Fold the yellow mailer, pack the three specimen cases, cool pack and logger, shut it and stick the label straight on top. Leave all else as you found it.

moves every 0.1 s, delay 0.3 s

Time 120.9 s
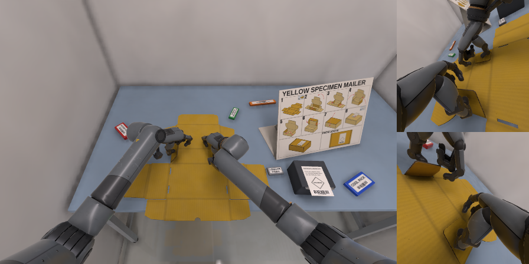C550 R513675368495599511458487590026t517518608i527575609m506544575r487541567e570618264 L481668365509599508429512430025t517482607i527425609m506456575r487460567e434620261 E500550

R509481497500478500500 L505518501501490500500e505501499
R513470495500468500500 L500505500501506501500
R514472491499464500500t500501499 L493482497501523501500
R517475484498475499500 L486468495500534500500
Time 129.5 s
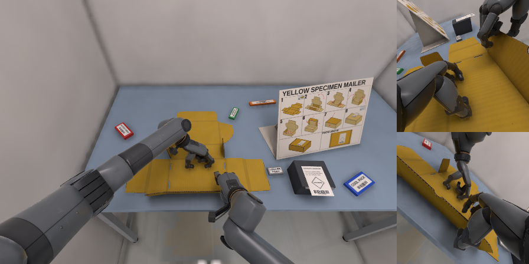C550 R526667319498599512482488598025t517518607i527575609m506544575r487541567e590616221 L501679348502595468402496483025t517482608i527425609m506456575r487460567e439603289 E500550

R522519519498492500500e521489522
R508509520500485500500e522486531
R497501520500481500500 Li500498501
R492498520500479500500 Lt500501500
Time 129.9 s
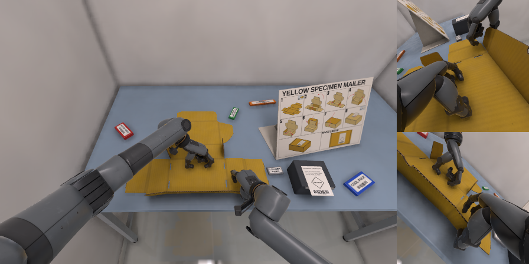C550 R541674326497600508472491595025t517518607i527575609m506544575r487541567e600610227 L501679348502595468402496483025t517482608i527425609m506456575r487460567e439603289 E500550

R489497519500478500500
R486496517499478500500
R483496514499478500500
R481495512500478500500
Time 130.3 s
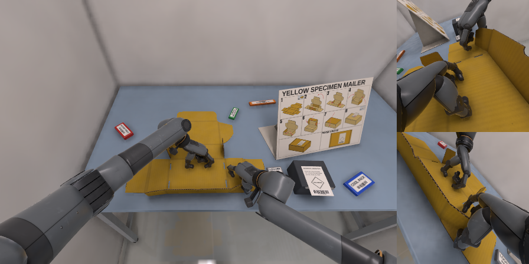C550 R537673333495600508447491584025t517517607i527575609m506544575r487541567e609603244 L500679348502595468402496483025t517482607i527425609m506456575r487460567e439603289 E500550

R479496509500478501500
R478497507499478501500
R477499504499478500500
R476500500499478500500
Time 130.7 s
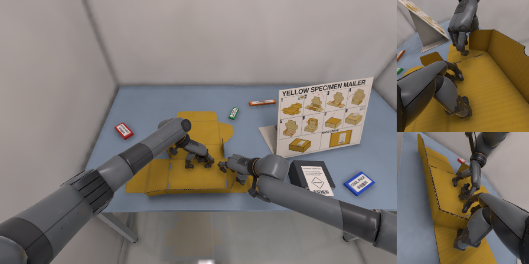C550 R530672338493600506422491562026t517517608i527575609m506544575r487541567e611593262 L500679348502595468402496483025t517482607i527425609m506456575r487460567e439603289 E500550

R476501496499479500500
R477502493500479500500 Lt500500501
R478503491500483500500
R479504490499492500500t500501500 Li500499502
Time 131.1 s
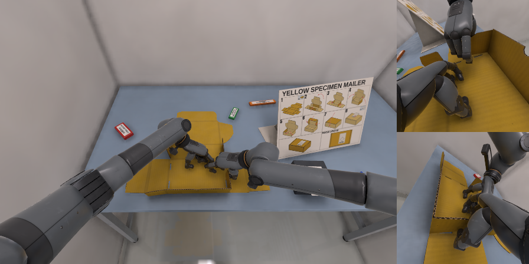C550 R519672337492600503405491531025t517517608i527575609m506544575r487541567e608582279 L500679348502595468402496483025t517482607i527425609m506456575r487460567e439603289 E500550

R482505489
R484505487 Li500499502
R487504486
R488504483
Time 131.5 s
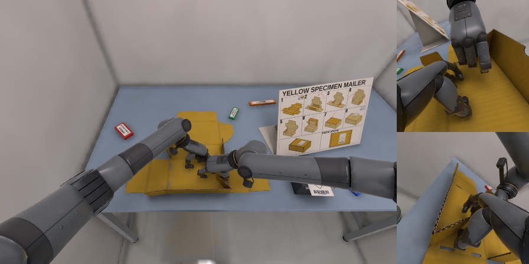C550 R512673333492600502402491520025t517518608i527575609m506544575r487541567e603582285 L501679348502595468402496483025t517482608i527425609m506456575r487460567e439603289 E500550

R492503487
R497502494
R506496507500504500500
R519487524500510500500
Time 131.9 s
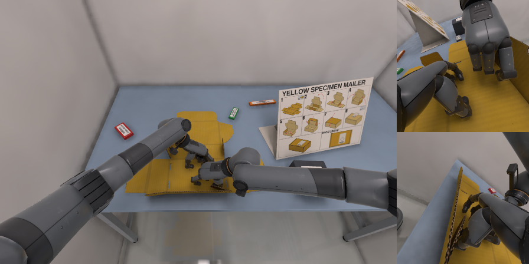C550 R507674327492600502403491521025t517518608i527575609m506544575r487541567e603587282 L501679348502595468402496483025t517482608i527425609m506456575r487460567e439603289 E500550

R529477530500511500500
R532469524
R529462517
R522456516e515460503
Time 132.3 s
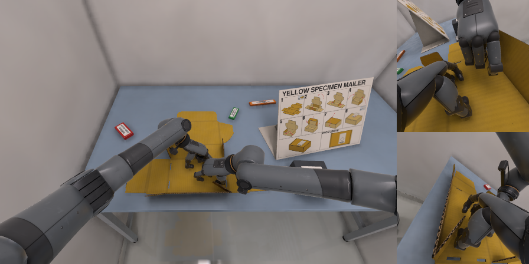C550 R514669334492600503405491531025t517518608i527575609m506544575r487541567e606583280 L501679348502595468402496483025t517482608i527425609m506456575r487460567e439603289 E500550

R514464513t500499500
R505483507499500500500
hold
R500500501
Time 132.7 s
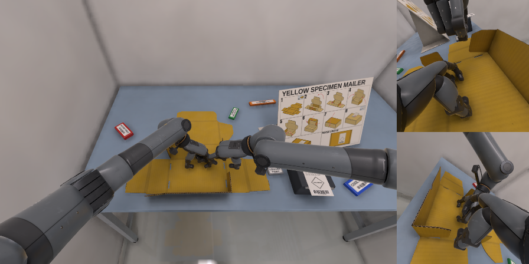C550 R524651340492600504406491532025t517518608i527575609m506544575r487541567e613569281 L501679348502595468402496483025t517482608i527425609m506456575r487460567e439603289 E500550

hold
hold
Re500507497
Re501520489
Re500529484
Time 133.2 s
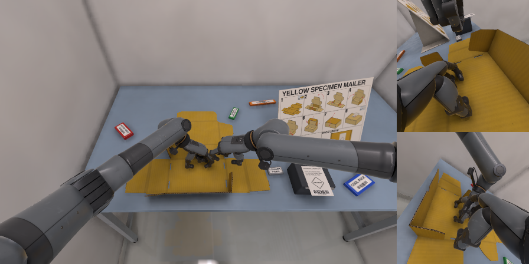C550 R524651340492600503406491532025t517517608i527575609m506544575r487541567e613568281 L501679348502595468402496483025t517482608i527425609m506456575r487460567e439603289 E500550

Re498532482
Re496533482
Re493535481
Re489536481 Lt500501500
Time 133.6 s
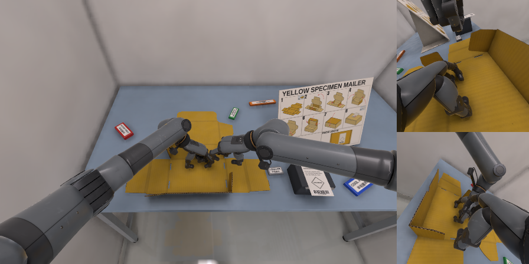C550 R524651340492600503406491532025t517517608i527575609m506544575r487541567e613579275 L500679348502595468402496483025t517482608i527425609m506456575r487460567e439603289 E500550

Re485535481
R500502501e481536480 Li500499501
Re477536481
Re474534482 Li500498501
